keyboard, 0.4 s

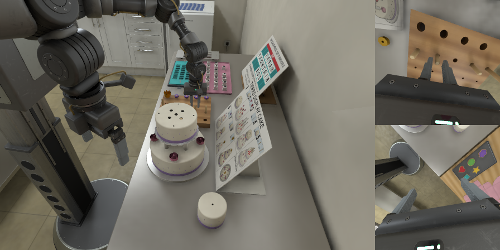R -183 365 341, 0 100 0, 82 0 -57, 110. L 40 700 954, 0 100 0, -100 0 5, 24. Base. Camera 1579, 0 66 75, 100 0 0

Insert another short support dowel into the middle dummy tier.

L> x6
